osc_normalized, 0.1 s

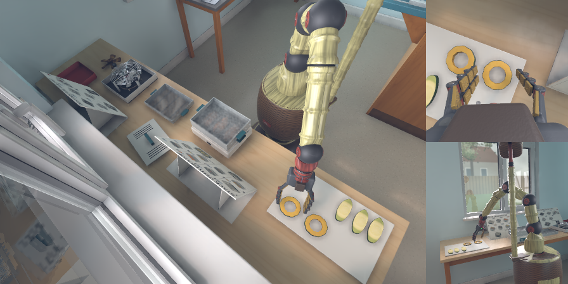R 523 427 798, 35 23 -91, 55 -84 0, 95. Base. Camera 851 485 1780, -25 -45 -86, -76 64 -11

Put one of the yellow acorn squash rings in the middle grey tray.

[-0.001, 0.002, -0.033, 0.000, 0.000, 0.000, -0.44, 0.000, 0.000, 0.000]
